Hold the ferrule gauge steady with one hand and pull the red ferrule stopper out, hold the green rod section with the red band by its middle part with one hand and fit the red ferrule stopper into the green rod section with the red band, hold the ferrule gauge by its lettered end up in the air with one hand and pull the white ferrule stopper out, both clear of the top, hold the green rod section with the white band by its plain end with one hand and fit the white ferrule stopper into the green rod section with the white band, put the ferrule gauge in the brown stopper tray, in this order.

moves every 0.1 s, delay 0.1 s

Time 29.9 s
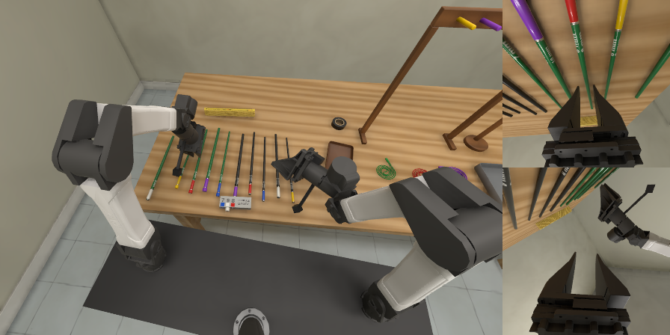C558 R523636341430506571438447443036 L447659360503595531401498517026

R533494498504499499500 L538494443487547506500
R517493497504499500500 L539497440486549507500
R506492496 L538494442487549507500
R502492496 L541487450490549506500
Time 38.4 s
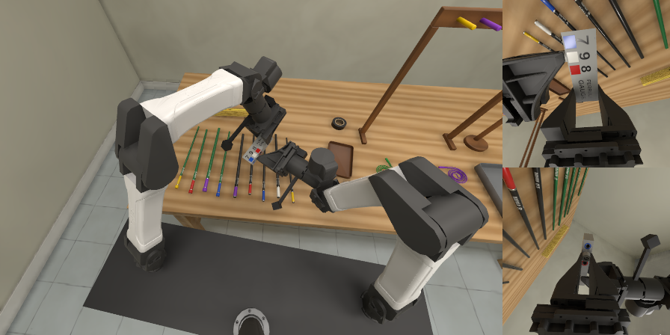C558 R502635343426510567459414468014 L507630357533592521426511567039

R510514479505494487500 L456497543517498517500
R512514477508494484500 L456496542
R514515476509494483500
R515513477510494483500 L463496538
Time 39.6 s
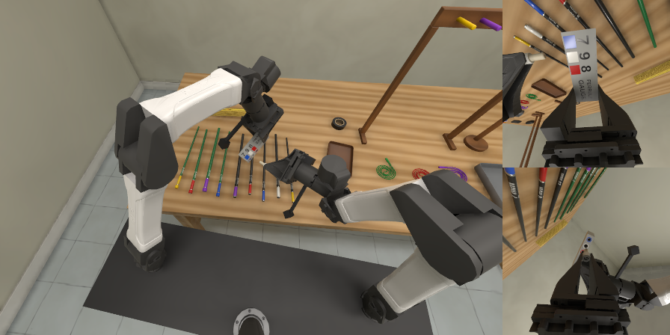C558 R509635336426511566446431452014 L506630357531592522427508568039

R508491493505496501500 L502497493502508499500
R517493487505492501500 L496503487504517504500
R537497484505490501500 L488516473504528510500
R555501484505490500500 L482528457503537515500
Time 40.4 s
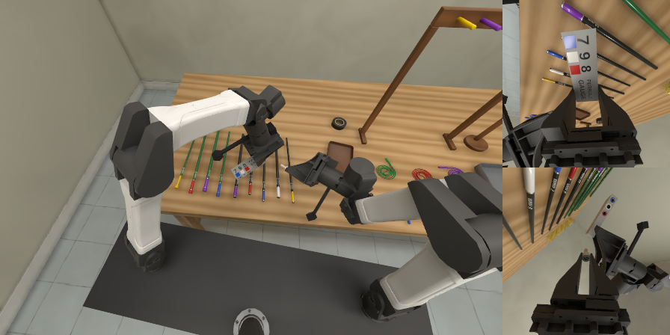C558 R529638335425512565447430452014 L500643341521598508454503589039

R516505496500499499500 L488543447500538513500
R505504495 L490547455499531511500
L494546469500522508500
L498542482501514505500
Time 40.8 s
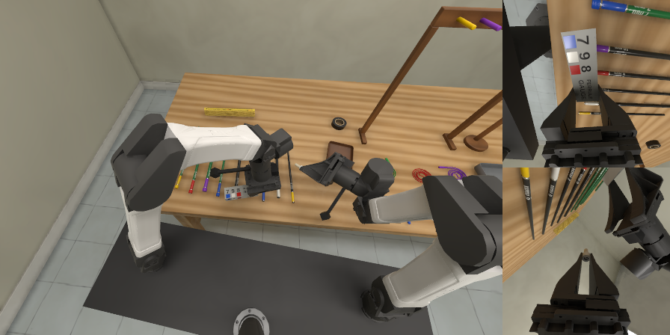C558 R537639336426511566446430452014 L495656322505600497488504599039

R500504496 L500538493501507503500
L499534497501503502500
L497524499501501502500
L496515499501501502500
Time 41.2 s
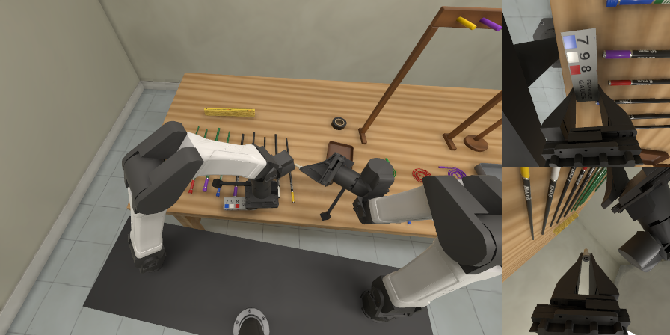C558 R538639336426511566446431452014 L494666316500600495498505600039

R500504496
hold
hold
L497508500501501502517
hold
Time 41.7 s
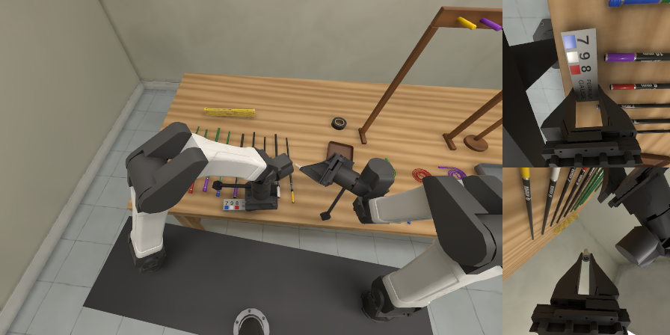C558 R538639336426511566446431452014 L494668316500600495498505600041

hold
L497508499
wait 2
L497490501
L496473504501500501500
L493461509502496499500
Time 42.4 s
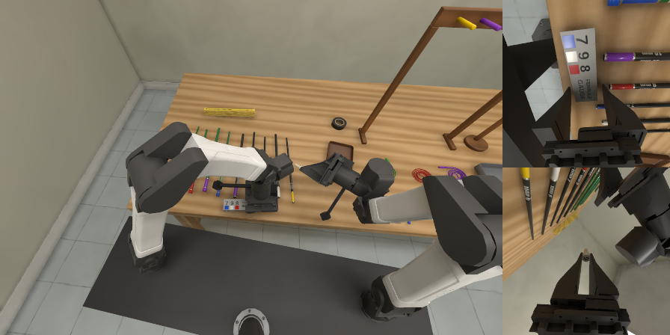C558 R538639336426511566446431452014 L494668316500600495498505600056

L489453519505490496500
L478459534509482492500
L461473549511472490472
L443487558510465491500
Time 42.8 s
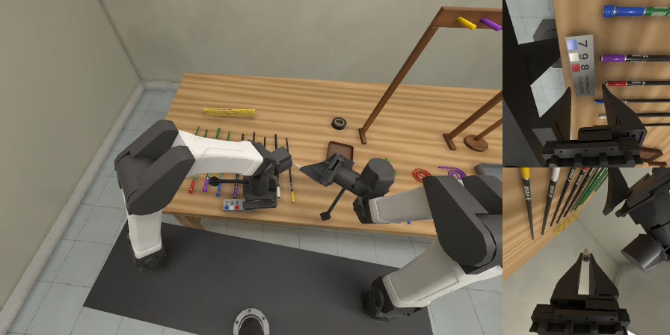C558 R537639336426511566446431452014 L492660318502600496493504600056

L430499559508461492500
L426502559507460492500
L429500561508460491500
L433499565510461490500
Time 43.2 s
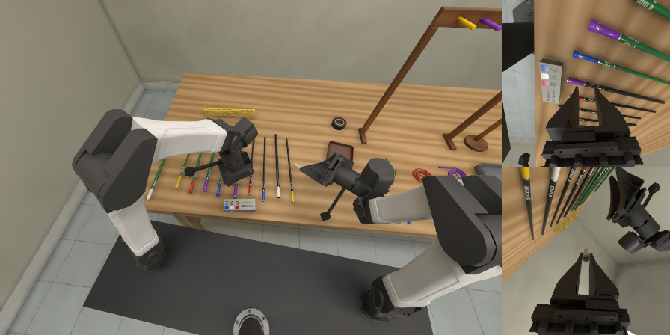C558 R538639336426511566446431452014 L473658334508600504459499591028

L435500568510461489500
L435501567510460489500
L435501567510459489500
L434500568510459490500
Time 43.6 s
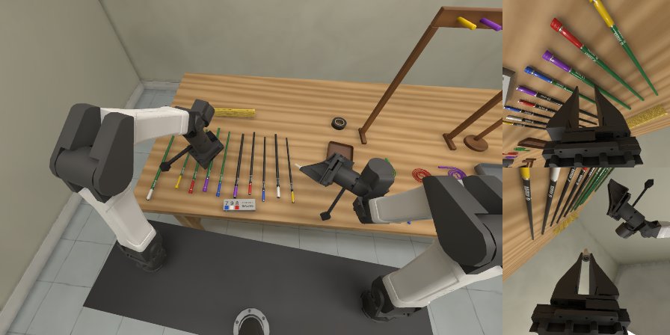C558 R537639336426511566446431452014 L449658353511598517424497565028

L433500566509459490500
L432498562508460490500
L434499557507462491500
L444501545505470493500
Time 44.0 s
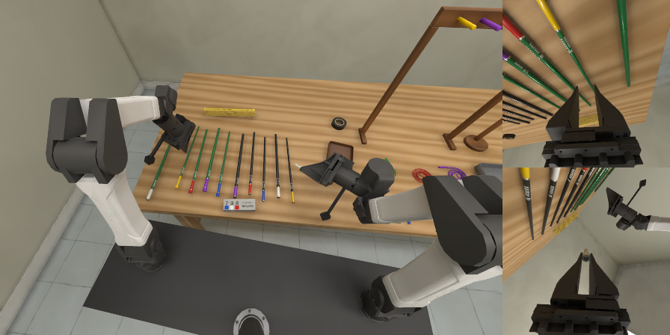C558 R538639336426511566446431452014 L428658370508596528405499531028

L457504530502478494500
L476506517
L490506507499493496500
hold
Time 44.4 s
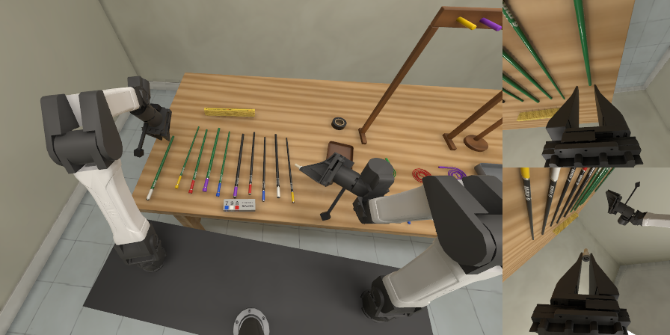C558 R538639336426511566446431452014 L413658379504594534400501510028

L503504501
L503504502
L504506507501499498500
L505509512502500499500
L505517517503500500500
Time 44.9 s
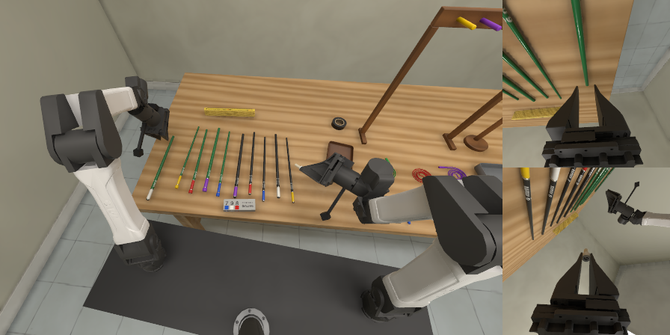C558 R538639336426511566446431452014 L413658379505594534400502509028

L504524522
L505531524503500501500
L505533525
L505530523
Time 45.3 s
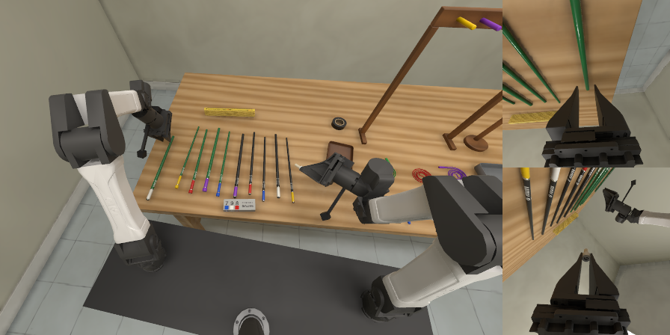C558 R538639336426511566446431452014 L414664382505594533400502509028

L504525521502499501500
L503518518
L502511515502499501500
hold
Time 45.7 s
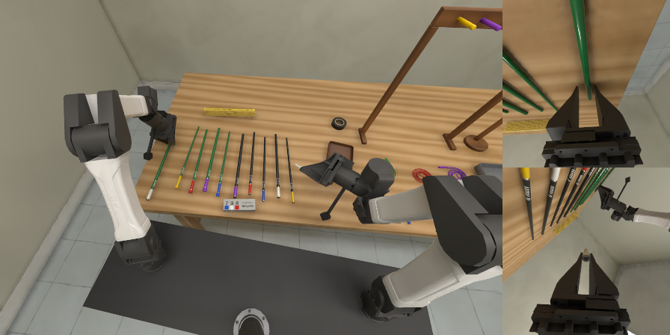C558 R538639336426511566446431452014 L415671385505594533400502509028

hold
hold
hold
L502505509501500501472
hold
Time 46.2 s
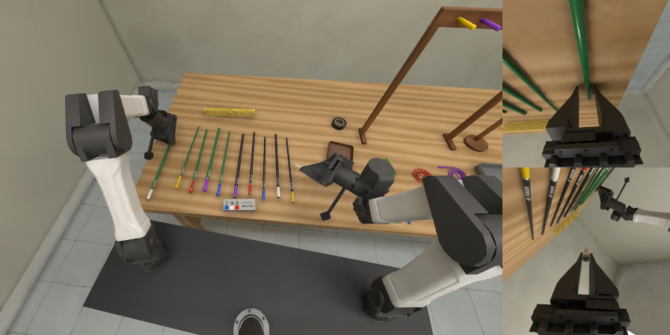C558 R538639336426511566446431452014 L415671385505594533400502509020

hold
hold
L502505506501499501500
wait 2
R495492508504505499500 L500492495499499500500
R488483519507510499500 L499478484497498500500
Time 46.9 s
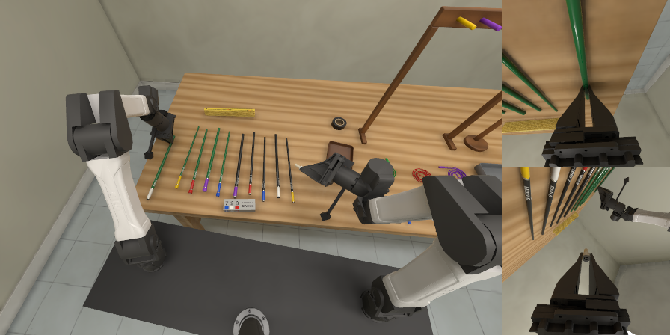C558 R537639336426511566446431452014 L415671386505594533400502509008

R470479524510513497500 L498464477496492500500
R450477524512514495500 L499448474496484500500
R431479521512511493500 L506436484499472500500
R422483518512508493500 L513433496502461500500
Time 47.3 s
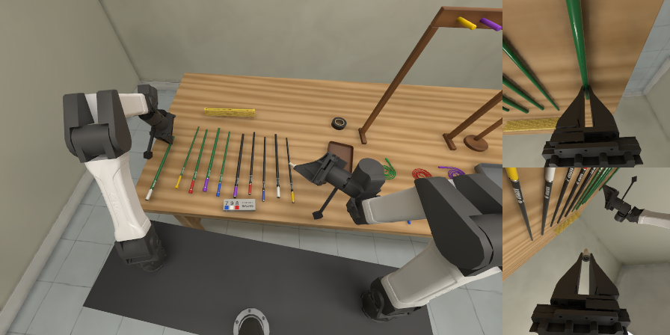C558 R530639337429512569443432454014 L415667383504595531400502506008

R426485512510505494500 L521439501502452500500
R437491507507502495500 L529447504502447500500
R458501503503501495500 L533459501499445501500
R476507500500500496500 L533468497497445501500
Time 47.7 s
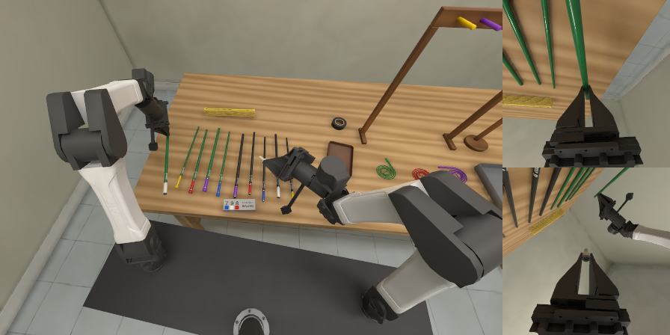C558 R506631338429505570442440445014 L419652383494594532403503474008

R491508502 L530468496496446501500
L528468498497449502500
L529473500498458501500
L532482500498468501500
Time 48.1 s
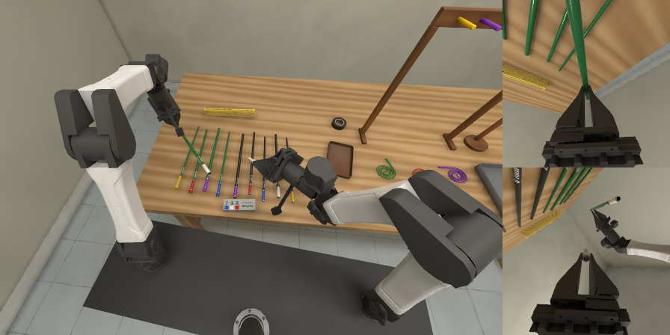C558 R500631337428506569442441444014 L430640385481594528426505433008

L534493498497481501500
L533500498497492501500
L527504498497499501500
L520505499498502501500
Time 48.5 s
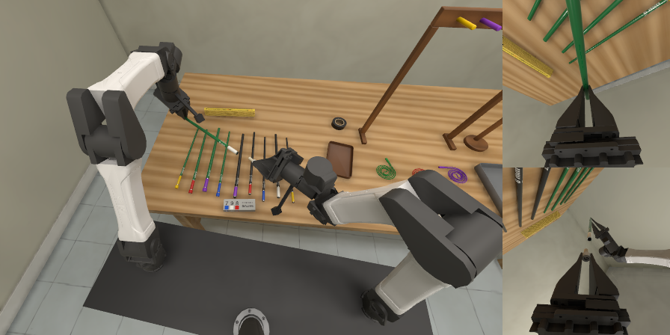C558 R500631337428506569442441444014 L440635387477594525439506421008

L511504500
hold
hold
hold
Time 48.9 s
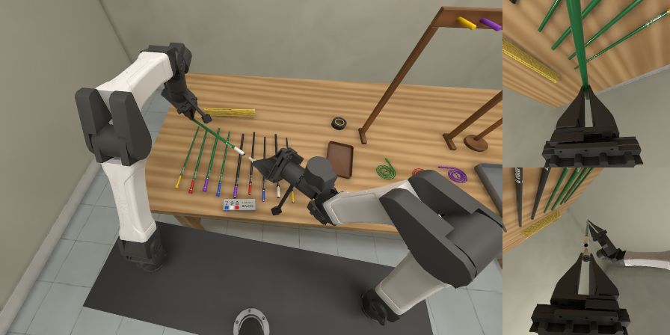C558 R500631337428506569442441444014 L443635386478594525437506423008

hold
hold
R499502502504498495500 L505502500499501501500
R499500499508496493500 L510499499500502500500
R499499500511496491500 L514498498500503500500
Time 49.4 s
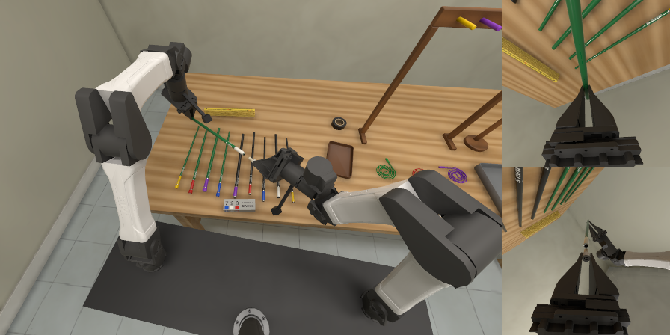C558 R500631337428506569441443443014 L444635386478594525437506423008

R500499500511497491500 L517498498500504500500
L518497498500504500500
R499498500505498497500 L516497498
L513497499500503500500
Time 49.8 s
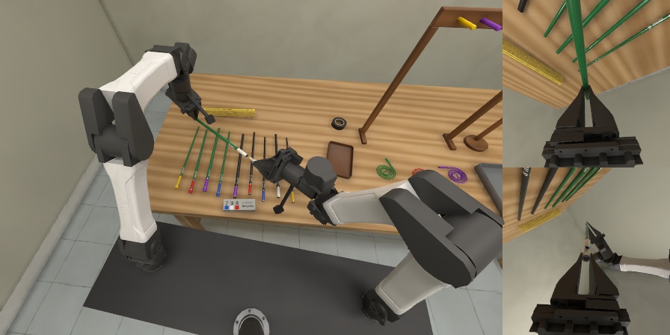C558 R500631337427506568439450439014 L447635386479594526434506425008

L511497499
L510497499500502500500
L510497499
L511498499500502500500
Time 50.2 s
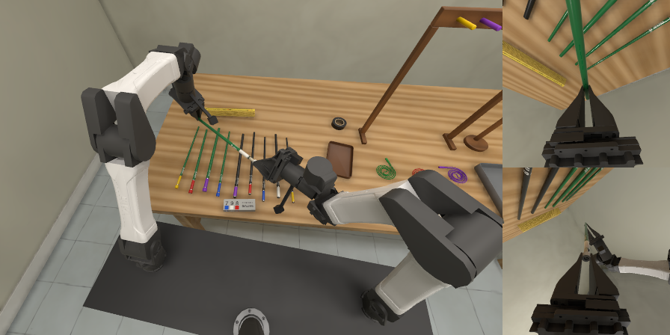C558 R500632337427506568438451438014 L450635386480594527433506426008

L513498498500502500500
hold
R498497499501499500500 L511499498500502500500
hold
